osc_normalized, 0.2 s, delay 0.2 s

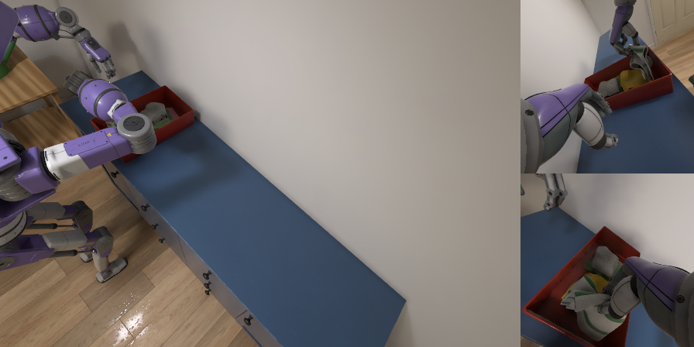R 428 38 153, -16 0 -99, 99 -1 -16, 5, tips 15 27 125, 22 47 125, 7 47 125, -10 43 56. L 523 281 174, 0 0 -100, -31 95 0, 40, tips 15 -19 124, 24 -75 125, 6 -75 125, -10 -40 66. Base. Camera 175 -805 1000, 49 26 -83, 66 -73 16

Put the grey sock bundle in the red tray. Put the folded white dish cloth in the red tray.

[0.016, -0.003, -0.031, -0.013, 0.014, 0.001, 1.00, 0.000, 0.000, 0.000, 0.000, 0.000, 0.000, 0.000, 0.000, 0.000, 0.000, 0.000, 0.000, 0.000, 0.000, 0.000, 0.000, 0.000, 0.000, 0.16, 0.000, 0.000, 0.000, 0.000, 0.000, 0.000, 0.000, 0.000, 0.000, 0.000, 0.000, 0.000, 0.000, 0.000, 0.000]
